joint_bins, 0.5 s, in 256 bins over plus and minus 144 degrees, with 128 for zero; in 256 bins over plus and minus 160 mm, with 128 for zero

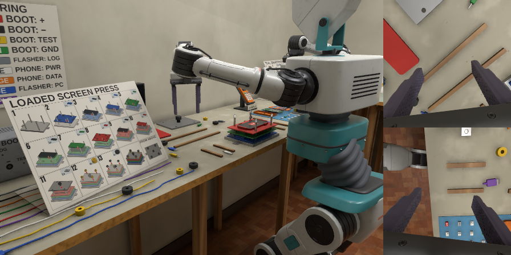R joints 106 43 -78 129 114 -100 -1, 303 -145 129, 0 0 -100, 100 -1 0, 91. L joints 111 48 -101 84 -76 96 12, 509 296 109, -1 -1 -100, -41 -91 1, 86. Torso joints 282. Base. Camera -495 961 390, 79 -54 -28, -57 -82 -1

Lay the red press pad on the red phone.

128 128 128 128 128 128 128 180 121 119 127 95 126 126 125 171 128 128 128 128
